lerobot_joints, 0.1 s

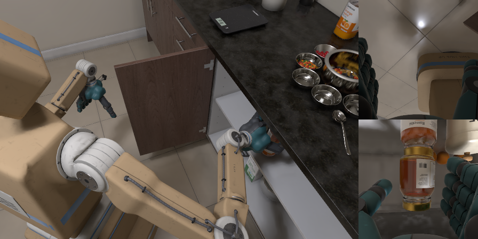R joints -5 67 110 3 -55 -12, 557 -642 693, 72 -53 -46, 59 80 0, 91, tips 0 -60 180, 43 57 184, 14 57 184, -14 57 184, -43 57 184. L joints 28 10 91 12 -116 99, 504 241 494, -12 0 -99, 0 -100 0, 156, tips 0 97 180, 43 -93 183, 14 -93 183, -14 -93 183, -43 -93 183. Torso joints 262. Camera -110 -536 1543, 55 26 -80, 40 -92 -2
{"right_j1.pos": -5.4, "right_j2.pos": 67.2, "right_j3.pos": 110.4, "right_j4.pos": 3.0, "right_j5.pos": -55.2, "right_j6.pos": -12.5, "right_grip.pos": 58, "right_thumb_x.pos": 0.0, "right_thumb_y.pos": -60.5, "right_thumb_z.pos": 180.2, "right_index_x.pos": 42.7, "right_index_y.pos": 56.7, "right_index_z.pos": 183.8, "right_middle_x.pos": 14.2, "right_middle_y.pos": 56.7, "right_middle_z.pos": 183.8, "right_ring_x.pos": -14.2, "right_ring_y.pos": 56.7, "right_ring_z.pos": 183.8, "right_little_x.pos": -42.7, "right_little_y.pos": 56.7, "right_little_z.pos": 183.8, "left_j1.pos": 28.2, "left_j2.pos": 9.9, "left_j3.pos": 91.2, "left_j4.pos": 11.9, "left_j5.pos": -115.6, "left_j6.pos": 99.1, "left_grip.pos": 100, "left_thumb_x.pos": 0.0, "left_thumb_y.pos": 96.6, "left_thumb_z.pos": 180.2, "left_index_x.pos": 42.7, "left_index_y.pos": -93.4, "left_index_z.pos": 183.4, "left_middle_x.pos": 14.2, "left_middle_y.pos": -93.4, "left_middle_z.pos": 183.4, "left_ring_x.pos": -14.2, "left_ring_y.pos": -93.4, "left_ring_z.pos": 183.4, "left_little_x.pos": -42.7, "left_little_y.pos": -93.4, "left_little_z.pos": 183.4, "t1.pos": 261.6}

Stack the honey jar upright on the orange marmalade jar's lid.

{"right_j1.pos": -9.5, "right_j2.pos": 67.6, "right_j3.pos": 116.9, "right_j4.pos": -0.7, "right_j5.pos": -60.6, "right_j6.pos": -7.4, "right_grip.pos": 58, "right_thumb_x.pos": 0.0, "right_thumb_y.pos": -59.8, "right_thumb_z.pos": 180.2, "right_index_x.pos": 42.7, "right_index_y.pos": 57.0, "right_index_z.pos": 183.8, "right_middle_x.pos": 14.2, "right_middle_y.pos": 57.0, "right_middle_z.pos": 183.8, "right_ring_x.pos": -14.2, "right_ring_y.pos": 57.6, "right_ring_z.pos": 183.8, "right_little_x.pos": -42.7, "right_little_y.pos": 57.0, "right_little_z.pos": 183.8, "left_j1.pos": 28.2, "left_j2.pos": 9.9, "left_j3.pos": 91.2, "left_j4.pos": 11.9, "left_j5.pos": -115.7, "left_j6.pos": 99.1, "left_grip.pos": 100, "left_thumb_x.pos": 0.0, "left_thumb_y.pos": 96.6, "left_thumb_z.pos": 180.2, "left_index_x.pos": 42.7, "left_index_y.pos": -93.4, "left_index_z.pos": 183.4, "left_middle_x.pos": 14.2, "left_middle_y.pos": -93.4, "left_middle_z.pos": 183.4, "left_ring_x.pos": -14.2, "left_ring_y.pos": -93.4, "left_ring_z.pos": 183.4, "left_little_x.pos": -42.7, "left_little_y.pos": -93.4, "left_little_z.pos": 183.4, "t1.pos": 261.6}
